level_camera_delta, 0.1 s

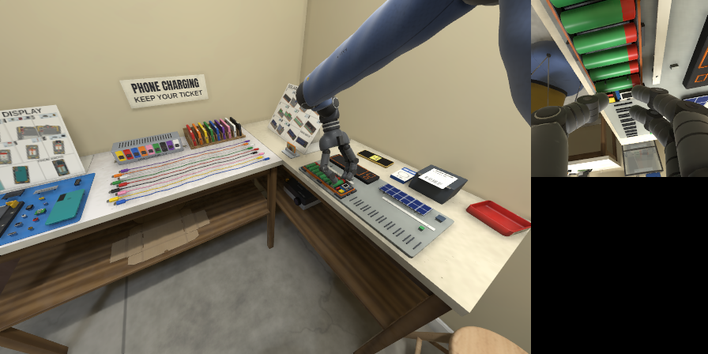R 284 412 550, 24 87 -44, 95 -13 27, 29, tips 0 -26 177, 15 25 178, -15 25 178. Camera 475, 0 60 80, 100 0 0

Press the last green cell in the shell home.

R500506499500500500501t500499500i500500500m500500500
